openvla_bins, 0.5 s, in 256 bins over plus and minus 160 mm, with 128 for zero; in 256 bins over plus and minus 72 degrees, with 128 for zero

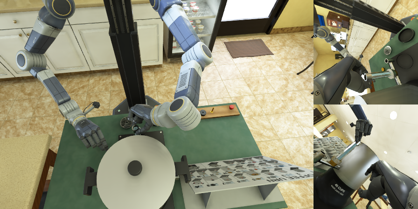R -209 172 648, 49 87 11, 52 -18 -83, 30, tips 15 15 124, 15 78 125, 7 44 74, -10 40 66, -21 39 59. L -74 84 594, -50 69 52, 45 72 -53, 10, tips 16 -30 124, 16 -64 126, 7 -45 63, -10 -43 56, -22 -42 51. Base. Camera 807, -2 -59 -81

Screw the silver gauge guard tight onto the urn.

128 128 128 128 128 128 80 128 128 128 128 128 128 128 128 128 128 128 128 128 128 128 128 128 128 128 128 128 48 127 143 131 126 111 132 128 128 129 128 128 128 128 128 128 128 128 128
